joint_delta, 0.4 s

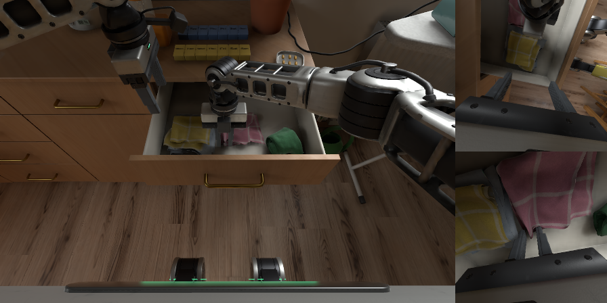R joints 69 1 -95 53 -98 78 -127, 471 9 688, -14 0 -99, 1 -100 0, 21. L joints 80 39 -79 96 85 -91 -33, 469 152 871, 1 -9 -100, -100 -1 -1, 76. Torso joints 338. Base. Head 0 57. Camera 110 0 1197, 54 0 -84, 0 -100 0

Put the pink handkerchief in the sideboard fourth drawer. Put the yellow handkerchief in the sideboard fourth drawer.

R499501500500500499499492 E500500
